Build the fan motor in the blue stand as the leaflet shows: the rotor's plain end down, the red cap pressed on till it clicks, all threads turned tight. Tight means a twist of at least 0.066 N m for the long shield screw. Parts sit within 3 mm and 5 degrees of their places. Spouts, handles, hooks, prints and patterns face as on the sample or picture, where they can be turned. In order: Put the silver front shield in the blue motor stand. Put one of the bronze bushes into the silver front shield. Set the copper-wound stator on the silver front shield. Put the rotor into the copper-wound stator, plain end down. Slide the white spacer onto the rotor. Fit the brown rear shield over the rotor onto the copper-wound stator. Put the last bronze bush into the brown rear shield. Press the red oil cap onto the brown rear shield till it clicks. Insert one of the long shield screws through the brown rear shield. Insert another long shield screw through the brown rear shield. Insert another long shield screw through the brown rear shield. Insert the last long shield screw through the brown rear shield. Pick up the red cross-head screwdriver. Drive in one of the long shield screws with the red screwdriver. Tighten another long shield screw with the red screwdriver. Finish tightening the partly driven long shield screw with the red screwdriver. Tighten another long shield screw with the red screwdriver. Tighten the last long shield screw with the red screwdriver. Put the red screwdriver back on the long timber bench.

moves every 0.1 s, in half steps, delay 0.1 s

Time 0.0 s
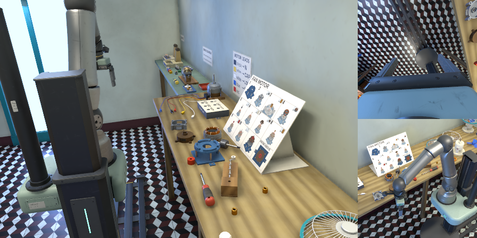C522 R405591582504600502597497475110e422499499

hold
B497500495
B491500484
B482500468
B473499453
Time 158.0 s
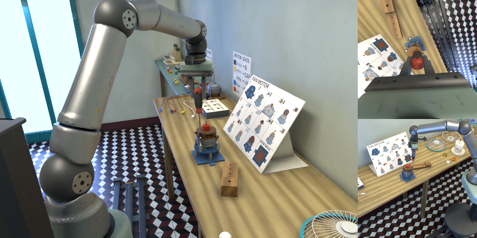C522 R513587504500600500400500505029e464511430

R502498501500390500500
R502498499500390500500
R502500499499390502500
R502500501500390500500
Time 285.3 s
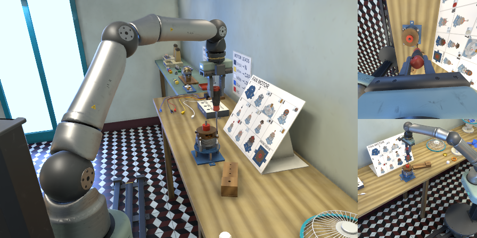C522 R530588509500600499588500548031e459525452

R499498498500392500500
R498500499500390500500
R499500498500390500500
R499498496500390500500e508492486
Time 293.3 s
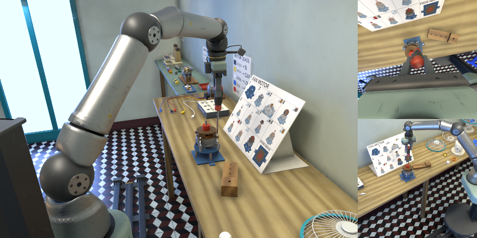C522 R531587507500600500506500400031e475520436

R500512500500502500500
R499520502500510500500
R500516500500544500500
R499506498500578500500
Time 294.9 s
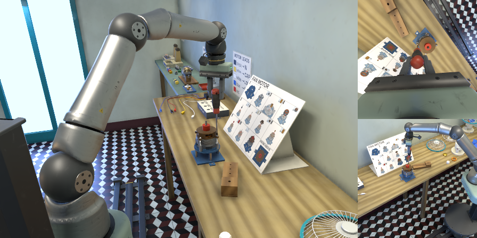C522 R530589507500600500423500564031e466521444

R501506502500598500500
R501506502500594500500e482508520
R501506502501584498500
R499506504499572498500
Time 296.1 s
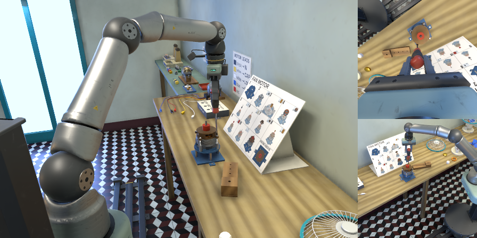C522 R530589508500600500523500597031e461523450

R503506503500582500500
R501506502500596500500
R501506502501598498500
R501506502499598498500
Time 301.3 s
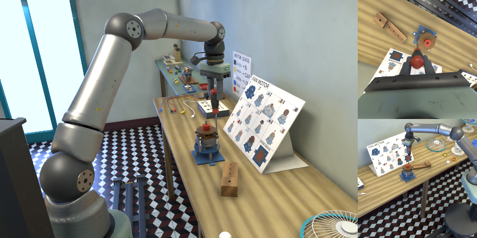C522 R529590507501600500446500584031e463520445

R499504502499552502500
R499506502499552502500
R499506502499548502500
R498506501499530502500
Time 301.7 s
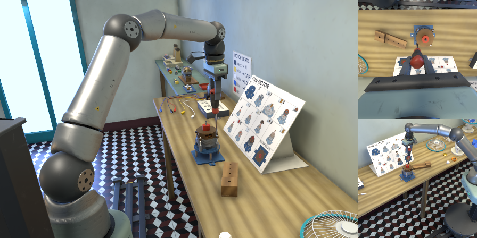C522 R529590507501600500481500598031e462521447

hold
hold
hold
R499506502499542502500
R499506504499582502500
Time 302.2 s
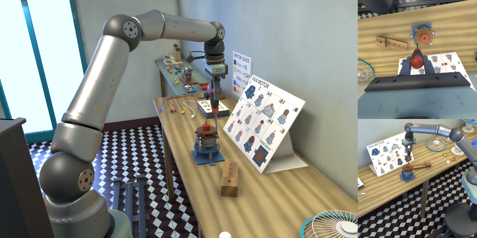C522 R529590507501600500490500599031e461521448

R500506506499596502500
R501506504499598502500
R501506504499600502500
R501506502500600500500
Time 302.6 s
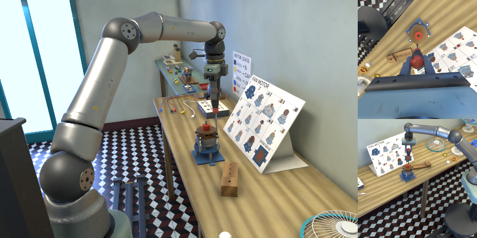C522 R529590508500600500557500582031e459524452

R501506502500600500500e484514523
R501506502500594500500
R501506502500560500500
hold
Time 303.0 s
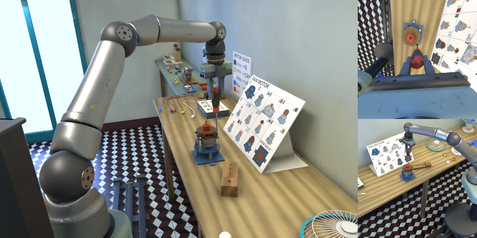C522 R530590508500600499596500528031e457526455

hold
hold
R499498502500488500500
R499488504500474500500
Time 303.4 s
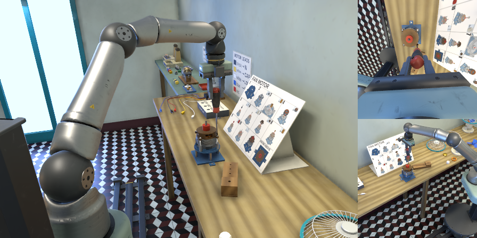C522 R530590508500600499597500526031e457526455

R497474510502476501500
R495466517502484501500
R493464535500482500500
R490468551500478500500
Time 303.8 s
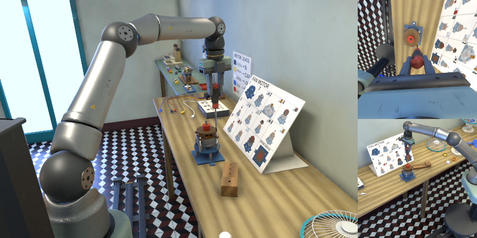C522 R529584511500600500591500541031e459527455

R489486555500478500500
R490504551500480500500
R493516540500484500500
R496516524500482500500
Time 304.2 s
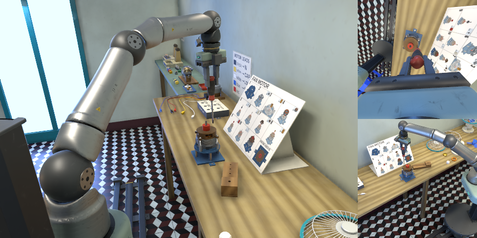C522 R527582523500600500583500555031e464535460

R495508509502454501500
R498504501502422501500
R499500498500408500500
R499502498500406500500
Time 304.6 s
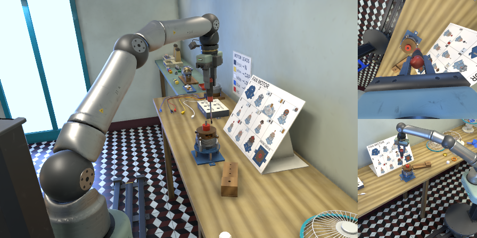C522 R526584525500600500553500585031e465534459

R497500497500406500500
R499500496500406500500
R501502496500404500500
R501502496500404500500
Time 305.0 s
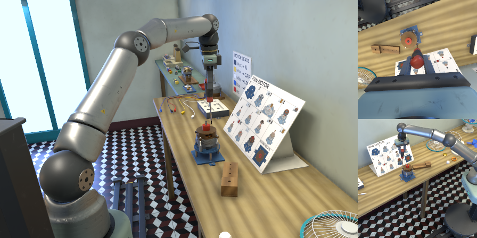C522 R526584524500600500484500599031e466532457

R501500496500404500500
R501500496500404500500
R502502499500406500500
R502502499500406500500e505500495
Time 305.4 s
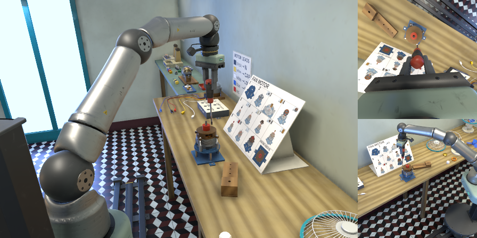C522 R526584523500600500422500562031e468531454

R502502499500404500500
R502502499500410500500
R502504499500446500500
R500508500500482500500
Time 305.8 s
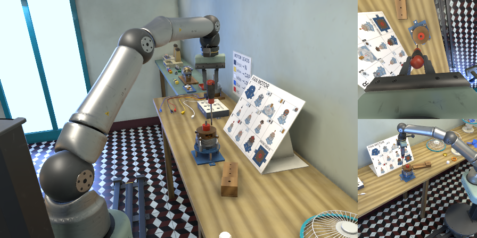C522 R527585523500600500400500501031e470531453

R500508500
R500504500
hold
hold
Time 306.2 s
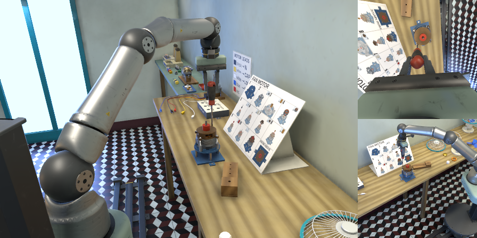C522 R527587523500600500400500497031e470531453

hold
R500502500500516500500
R500502500500532500500
R500502500500538500500
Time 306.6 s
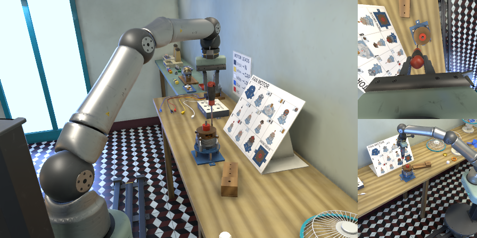C522 R527587523500600500400500509031e469531453

R500502500500540500500
R499504502500540500500
R500504500500538500500
R500504500500538500500
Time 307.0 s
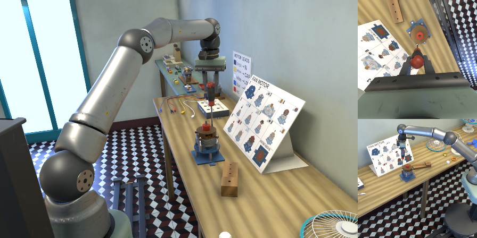C522 R527588523500600500408500539031e468531454

R499504502500536500500
R499510502500524500500
R500512500500512500500
R500508500500516500500
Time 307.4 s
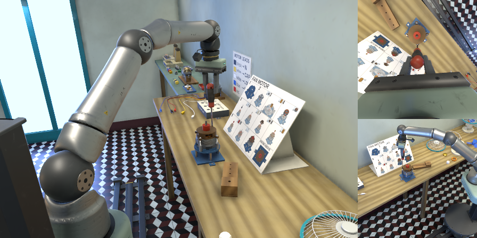C522 R527589524500600500417500556031e468531455

R500506500500526500500
R500508500500532500500
R500508500500532500500
R499508502498532499500
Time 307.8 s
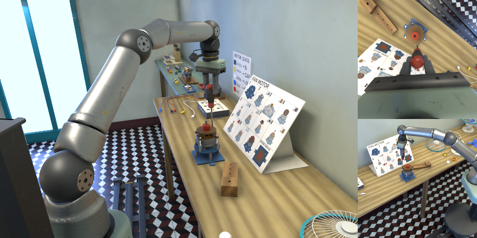C522 R527589523500600501431500572031e467531455

R499508502498530501500
R500508500500518500500
hold
hold
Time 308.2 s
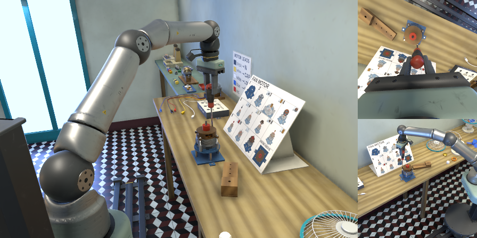C522 R526589524501600501442500582031e466531456

hold
R501508502499528502500
R501508502499558502500
R499508502498568499500
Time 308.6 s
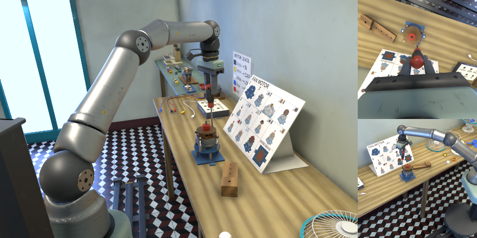C522 R527589524500600500461500592031e466532457

R499508502500568500500
R499508502500568500500
R501508502500564500500
R499508502498540499500
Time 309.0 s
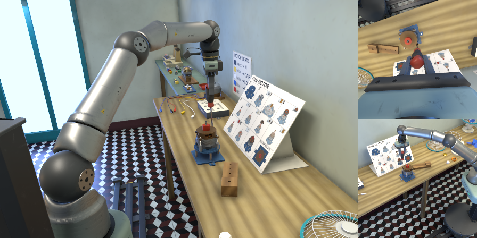C522 R526589524500600500510500599031e464533458

R502508501499514502500
hold
R500508500
R499508502498504499500
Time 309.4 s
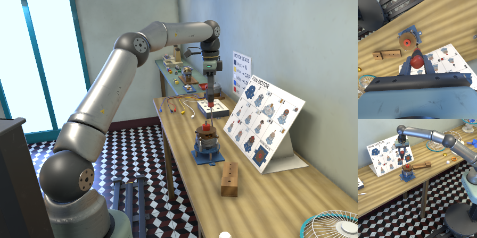C522 R527589524500600500517500599031e465534458

R499508502498528499500
R500508500500554500500
R502508501500566500500
R501506502499568502500
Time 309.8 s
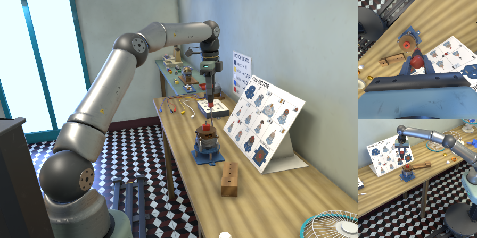C522 R527590525500600500549500587031e464534460

R501506502499570502500e492512514
R502506501500568500500
R500506500498544499500
R500500500500478500500
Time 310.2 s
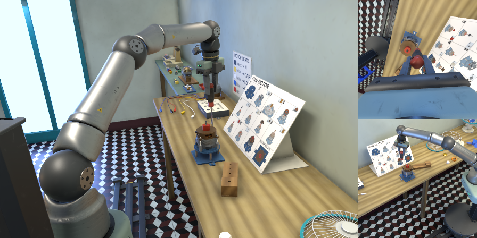C522 R527590525500600500579500561031e462536462

hold
hold
hold
hold
R500502500500504500500
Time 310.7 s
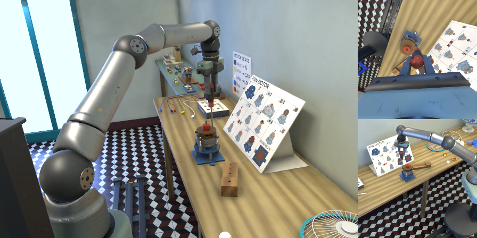C522 R527590525500600500570500572031e463536461

R500504500500512500500
R502506501500520500500
R501506502500522500500
R501506502500514500500
